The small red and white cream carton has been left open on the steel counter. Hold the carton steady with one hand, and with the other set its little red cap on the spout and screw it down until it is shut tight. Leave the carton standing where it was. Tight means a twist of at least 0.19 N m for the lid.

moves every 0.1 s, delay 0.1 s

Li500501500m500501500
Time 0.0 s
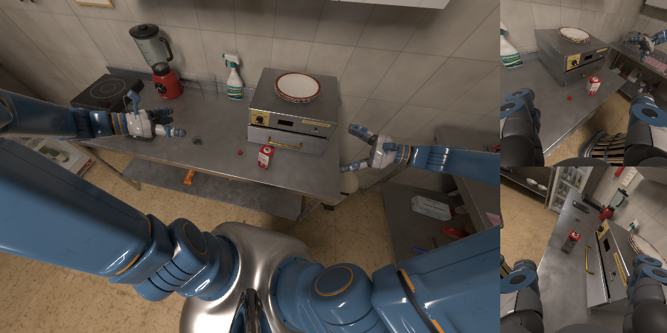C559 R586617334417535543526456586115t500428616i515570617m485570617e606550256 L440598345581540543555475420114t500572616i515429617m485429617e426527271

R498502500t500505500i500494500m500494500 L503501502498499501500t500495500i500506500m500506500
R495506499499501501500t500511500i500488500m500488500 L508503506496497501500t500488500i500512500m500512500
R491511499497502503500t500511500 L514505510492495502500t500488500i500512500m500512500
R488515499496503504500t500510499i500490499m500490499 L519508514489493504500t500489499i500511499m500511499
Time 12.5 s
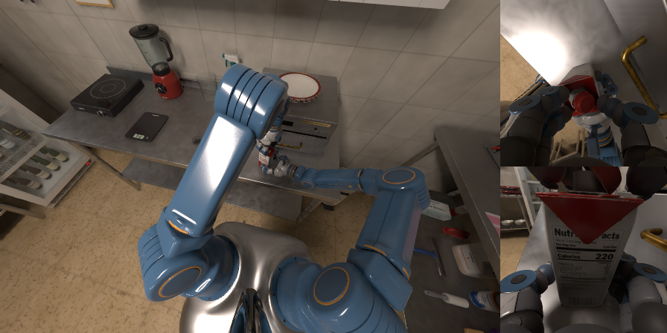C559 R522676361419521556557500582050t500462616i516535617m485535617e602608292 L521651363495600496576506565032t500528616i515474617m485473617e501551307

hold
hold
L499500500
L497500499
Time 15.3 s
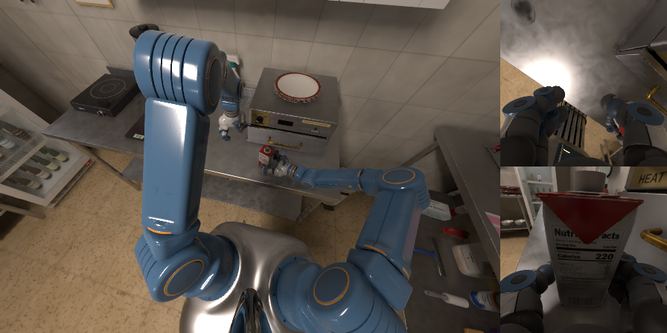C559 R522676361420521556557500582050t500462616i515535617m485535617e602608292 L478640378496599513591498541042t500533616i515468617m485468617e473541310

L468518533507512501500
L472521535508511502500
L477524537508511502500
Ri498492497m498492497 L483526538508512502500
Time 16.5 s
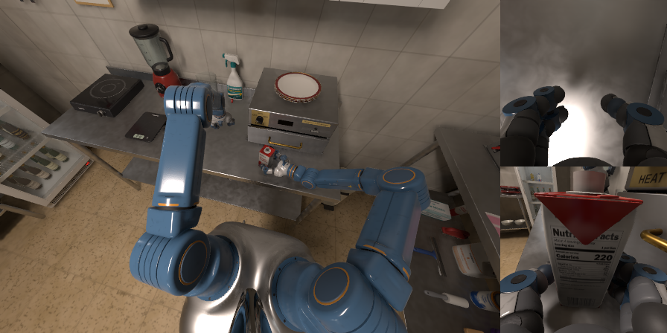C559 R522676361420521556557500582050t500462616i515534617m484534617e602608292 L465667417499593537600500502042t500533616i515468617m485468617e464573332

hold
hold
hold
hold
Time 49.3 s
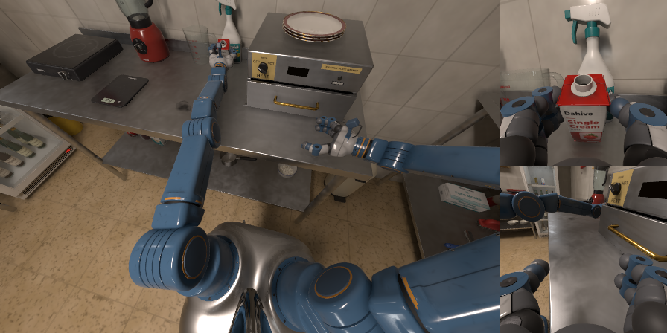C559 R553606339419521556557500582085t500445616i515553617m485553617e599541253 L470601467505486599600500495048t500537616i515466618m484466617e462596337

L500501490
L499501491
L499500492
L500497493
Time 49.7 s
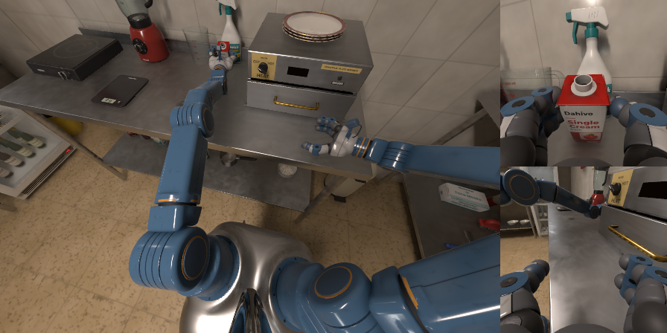C559 R553606339419521556557500582085t500445616i515553617m485553617e599541253 L470602463505486599600500495048t500537616i515466618m484466617e460586336

L500493494
L500486496
L500480499
L500475503i501508497m502508498
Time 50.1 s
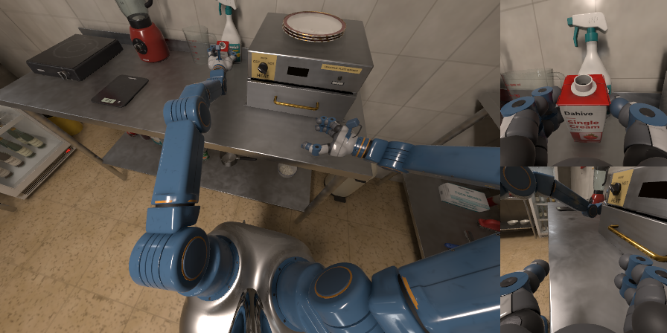C559 R553606339419521556557500582085t500445616i515553617m485553617e599541253 L470600462505486599600500495048t500537616i515466618m484466617e459582335

L500473505
L500475507
L500479509
L501485509
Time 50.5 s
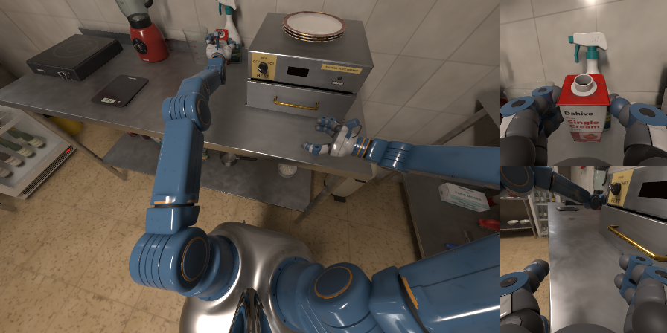C559 R553606339419521556557500582085t500445616i515553617m485553617e599541253 L470589464505486599600500495048t500537616i516466617m485466617e460581335

L500490506
L500495502
L500497500
hold
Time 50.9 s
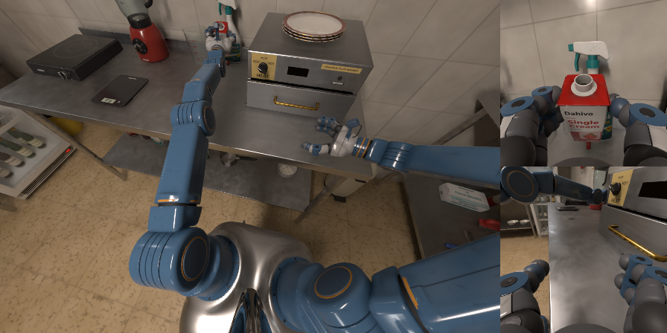C559 R553606339420521556557500582085t500445616i515553617m485553617e599541253 L470585467505487599600500495048t500537616i516466617m485466617e462587336

hold
L500506500
L500513500
L500519501501500500500
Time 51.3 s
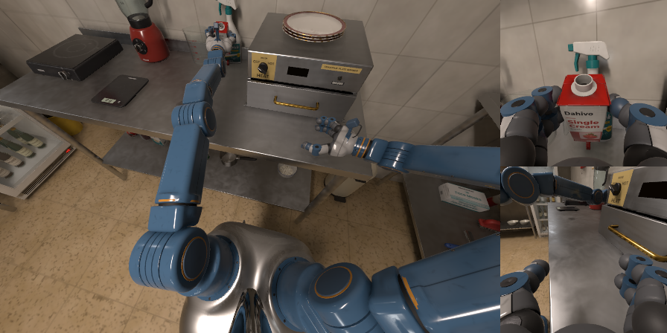C559 R553606339419521556557500582085t500445616i515553617m485553617e599541253 L470587467505486599600500495048t500537616i516466617m485466617e462590336

L500521502
L501521502
L500519500501500500500e506537500
L499515499e504526499
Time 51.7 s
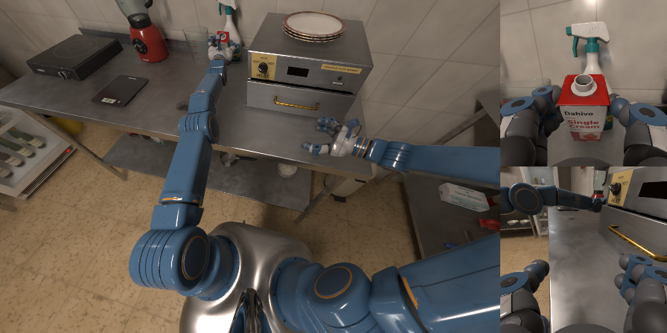C559 R553606339420521556557500582085t500445616i515553617m485553617e599541253 L470595468505486599600500495048t500537616i516466617m485466617e463599337

L500511498501500500500e499508500
L500506499e499496499
L500504499
L500502499
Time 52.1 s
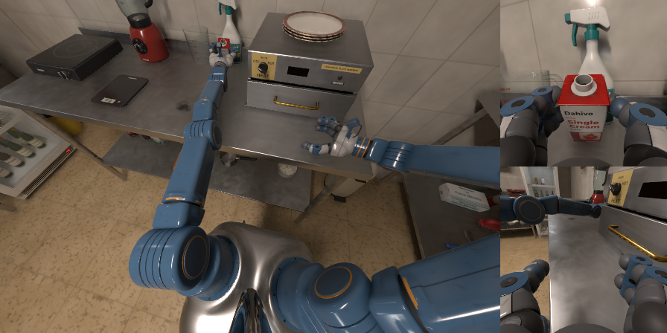C559 R553605339420521556557500582085t500445616i515553617m485553617e599541253 L470600468505485599600500495048t500537616i516466617m485466617e464604337

L500500499
L500501499t500490497i499508498
hold
L501500499e501503500
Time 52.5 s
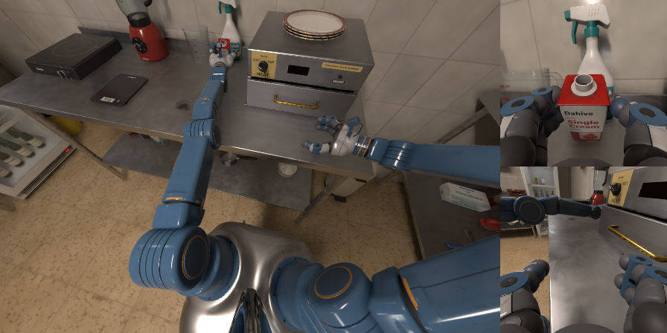C559 R553605339419521556557500582085t500445616i515553617m485553617e598540253 L470601468505485599600500495048t500537616i516466617m485466617e464604337

L500500499e501506500
Le502506501
hold
hold
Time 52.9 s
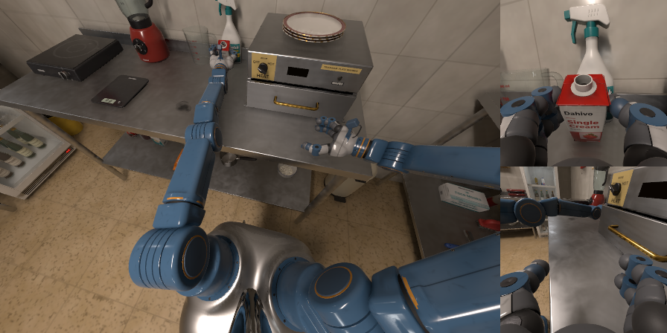C559 R553606339419521556557500582085t500445616i515553617m485553617e599541253 L470602468505485599600500495048t500537616i516466617m485466617e464607337

L500500500
hold
hold
Le498494499
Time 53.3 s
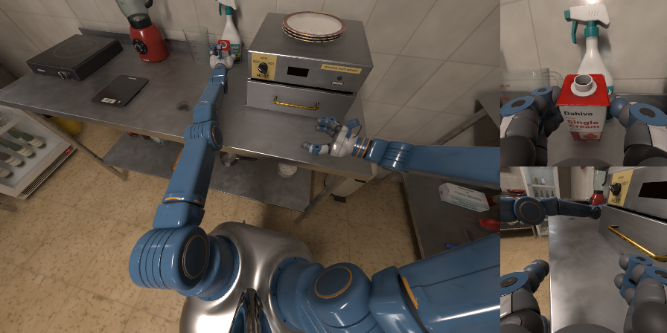C559 R553606339419521556557500582085t500445616i515553617m485553617e599541253 L470602468505485599600500495048t500537616i516466617m485466617e464606337

Re500500500 L500500499
hold
L500498498e492487500
hold
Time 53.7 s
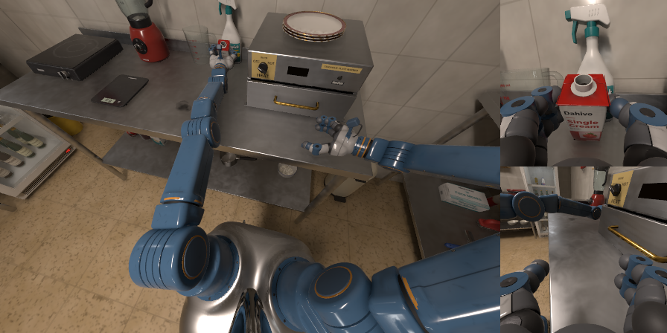C559 R553606339419521556557500582085t500445616i515553617m485553617e599541253 L470602468505485599600500495048t500537616i516466617m485466617e463602337

L500497498
hold
Lt500491498m500507498
hold
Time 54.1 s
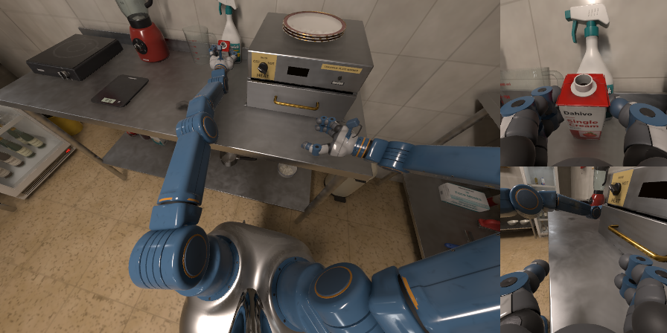C559 R553606339419521556557500582085t500445616i515553617m485553617e599541253 L470603467505485599600501495048t500536616i516466617m485466617e461599337

hold
L500499498
L500499497
L499499497
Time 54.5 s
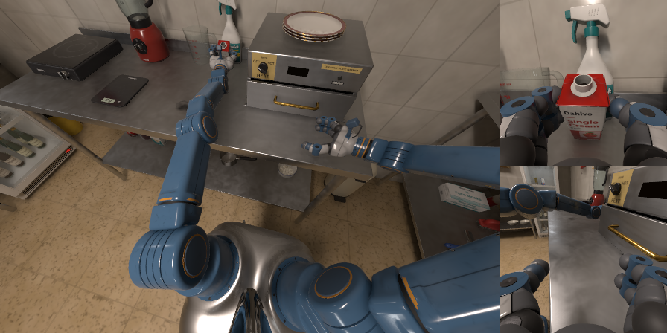C559 R553606339419521556557500582085t500445616i515553617m485553617e599541253 L470603467505485599600501495048t500537616i516466617m485467617e460598337

L499499497
hold
hold
hold
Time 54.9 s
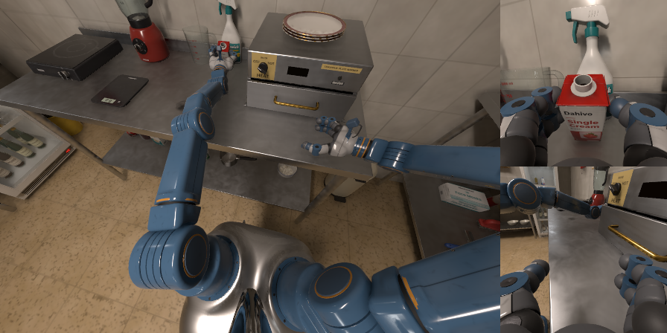C559 R553606339419521556557500582085t500445616i515553617m485553617e599541253 L470603466505485599600500495048t500537616i515466618m484467617e459595337

L501498499
L501497499
L500494499
L500492500
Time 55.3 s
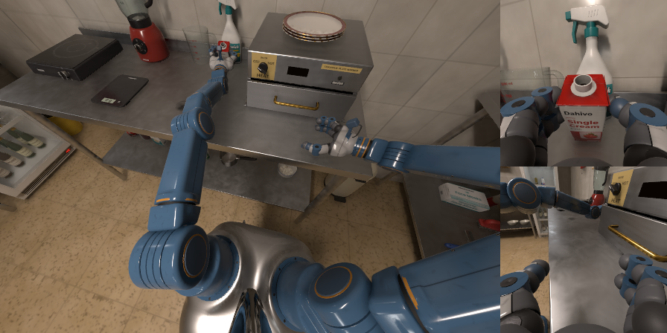C559 R553606339419521556557500582085t500445616i515553617m485553617e599541253 L470602466505485599600500495048t500537616i515466618m484467617e459595337

L500489500
L500485499
L500479499
L500476500
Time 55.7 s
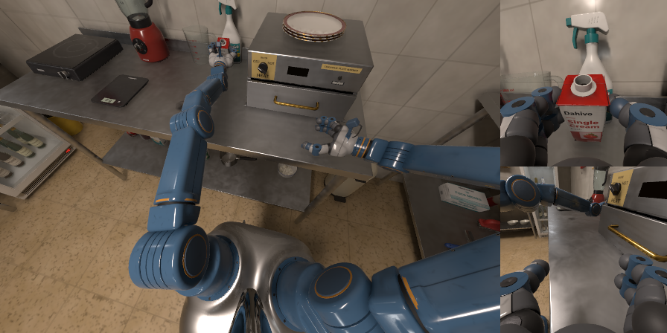C559 R553606339419521556557500582085t500445616i515553617m485553617e599541253 L470597466505485599600501495048t500537616i515466618m484467617e459591336

L500476501
L500478501
L500484500
L500489500
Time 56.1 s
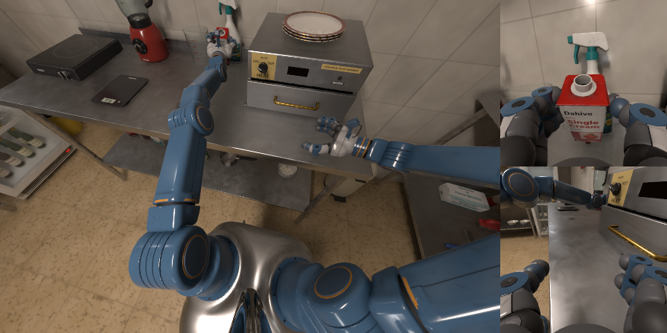C559 R553606339419521556557500582085t500445616i515553617m485553617e599541253 L470589467505485599600501495048t500537616i515466618m484467617e459589336

L500494500
hold
hold
L499505499501500500500
